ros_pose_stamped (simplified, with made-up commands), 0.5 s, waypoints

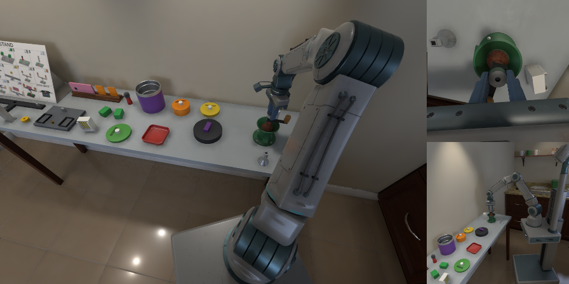R 520 -269 954, 0 -1 -100, 100 -9 1, 27. Base. Head -15 51. Camera -2 130 1514, 61 -16 -78, -26 -97 0
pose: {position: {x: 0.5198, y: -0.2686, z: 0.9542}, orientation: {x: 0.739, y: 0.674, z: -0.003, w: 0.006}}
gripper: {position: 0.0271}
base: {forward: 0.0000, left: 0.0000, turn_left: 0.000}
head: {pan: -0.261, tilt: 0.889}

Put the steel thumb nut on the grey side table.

pose: {position: {x: 0.5176, y: -0.2695, z: 0.9560}, orientation: {x: 0.639, y: 0.769, z: -0.007, w: 0.006}}
gripper: {position: 0.0003}
base: {forward: 0.0000, left: 0.0000, turn_left: -0.001}
head: {pan: -0.260, tilt: 0.887}
